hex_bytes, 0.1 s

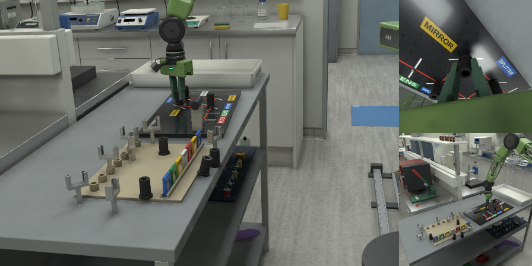R -99 503 1871, 0 100 0, -75 0 66, 24. Base. Camera 546, -2 32 95, 100 6 0

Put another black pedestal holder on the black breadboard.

7FE804821800800800D95800800800
